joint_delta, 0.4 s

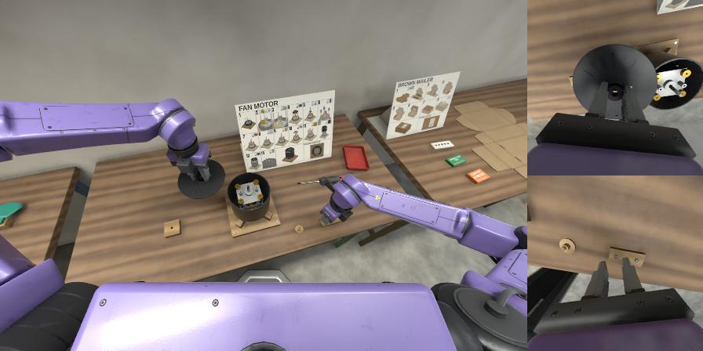R joints 52 69 99 128 36 93 -4, 356 -237 63, 0 0 -100, 61 -80 0, 27. L joints 134 48 45 121 88 81 29, 426 195 241, 0 0 -100, -10 -100 0, 27. Torso joints 836. Base. Head 0 57. Camera 120 0 718, 54 0 -84, 0 -100 0

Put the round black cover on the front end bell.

R480504484479493457501500 L501500500500500500500473 B500500500 E500499
